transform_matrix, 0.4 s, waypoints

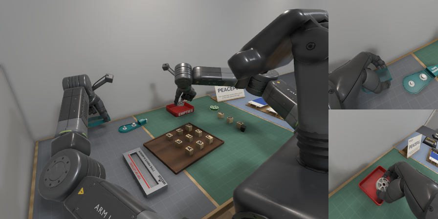R 687 -217 65, 38 9 -92, 22 -97 0, 20, tips 15 23 124, 15 71 125, 6 45 63, -10 42 56, -22 42 51. L 772 132 64, -5 -31 -95, -99 17 0, 35, tips 15 -22 124, 23 -71 125, 6 -74 125, -10 -43 56, -22 -41 51. Base. Camera 88 328 418, 72 -54 -44, -61 -79 -2
right matrix: 0.897 0.225 0.382 0.687 0.208 -0.974 0.086 -0.217 0.391 0.002 -0.920 0.065; gripper: 0.020; thumb: 0.015 0.023 0.124; index: 0.015 0.071 0.125; middle: 0.006 0.045 0.063; ring: -0.010 0.042 0.056; little: -0.022 0.042 0.051
left matrix: -0.160 -0.986 -0.048 0.772 -0.936 0.167 -0.311 0.132 0.314 -0.005 -0.949 0.064; gripper: 0.035; thumb: 0.015 -0.022 0.124; index: 0.023 -0.071 0.125; middle: 0.006 -0.074 0.125; ring: -0.010 -0.043 0.056; little: -0.022 -0.041 0.051
base: 0.000 0.000 0.000

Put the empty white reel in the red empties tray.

right matrix: 0.916 0.118 0.384 0.684 0.109 -0.993 0.044 -0.242 0.386 0.002 -0.922 0.063; gripper: 0.005; thumb: 0.015 0.034 0.121; index: 0.017 0.059 0.122
left matrix: -0.160 -0.986 -0.048 0.772 -0.936 0.167 -0.311 0.132 0.315 -0.005 -0.949 0.064; gripper: 0.020; thumb: 0.018 -0.052 0.114; index: 0.022 -0.058 0.122; middle: 0.005 -0.058 0.120; ring: -0.011 -0.044 0.056; little: -0.021 -0.041 0.051
